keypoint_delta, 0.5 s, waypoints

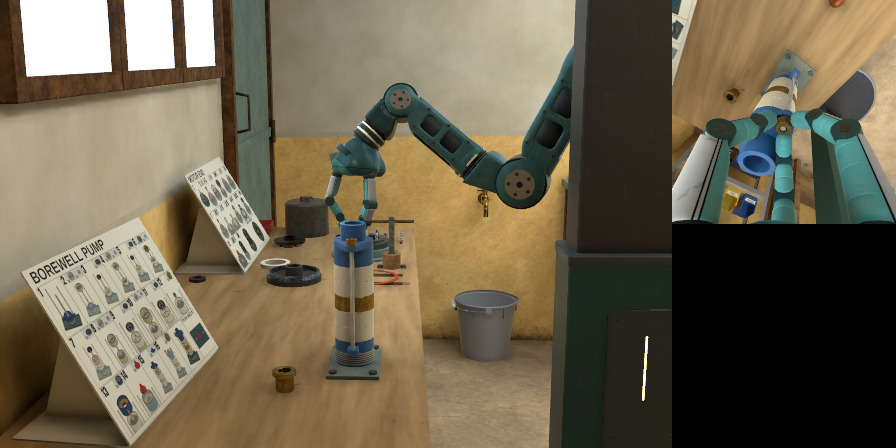R 31 310 1514, -8 99 -14, 100 8 -1, 19, tips 0 -18 154, 15 9 152, -16 9 153. Base. Camera 565, 0 20 98, 100 2 0

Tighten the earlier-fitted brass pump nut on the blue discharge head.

R500498500489499500511501500t500495499i505502500m495503499 B500500500
